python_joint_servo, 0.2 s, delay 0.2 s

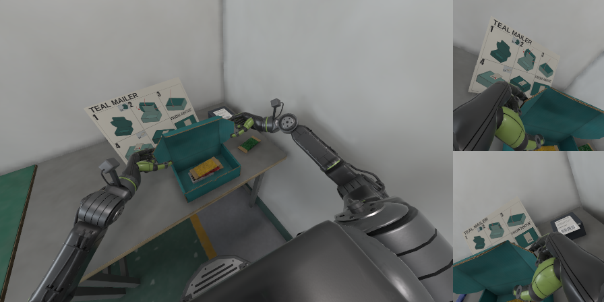R joints 17 52 -9 98 98 -44 31, 531 -251 182, 13 92 -38, 99 -14 0, 44, tips 15 6 125, 15 87 125, 6 44 74, -10 40 66, -21 39 60. L joints 22 29 -36 124 14 -52 102, 496 25 178, 33 -86 -38, -93 -36 0, 44, tips 15 -6 124, 15 -87 126, 6 -44 74, -10 -40 66, -22 -39 60. Torso joints 368. Base. Camera 94 -34 576, 62 -28 -74, -42 -91 0
right.servo_j([0.294, 0.899, -0.159, 1.713, 1.716, -0.761, 0.543])
right.gripper.move(0.044)
right.move_thumb(0.015, 0.006, 0.125)
right.move_index(0.015, 0.087, 0.125)
right.move_middle(0.006, 0.044, 0.074)
right.move_ring(-0.010, 0.040, 0.066)
right.move_little(-0.021, 0.039, 0.060)
left.servo_j([0.386, 0.507, -0.625, 2.162, 0.246, -0.904, 1.777])
left.gripper.move(0.044)
left.move_thumb(0.015, -0.006, 0.124)
left.move_index(0.015, -0.087, 0.126)
left.move_middle(0.006, -0.044, 0.074)
left.move_ring(-0.010, -0.040, 0.066)
left.move_little(-0.022, -0.039, 0.060)
torso.move(0.368)
base.move(0.000, 0.000, 0.000)

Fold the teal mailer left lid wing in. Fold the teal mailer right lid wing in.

right.servo_j([0.183, 0.966, -0.196, 1.900, 1.479, -0.567, 0.843])
right.move_thumb(0.015, 0.007, 0.125)
right.move_middle(0.006, 0.043, 0.075)
right.move_ring(-0.010, 0.040, 0.067)
left.servo_j([0.337, 0.366, -0.677, 2.199, 0.005, -1.035, 1.844])
left.move_thumb(0.015, -0.007, 0.124)
left.move_index(0.015, -0.087, 0.125)
left.move_ring(-0.010, -0.041, 0.066)
left.move_little(-0.021, -0.039, 0.060)
torso.move(0.367)
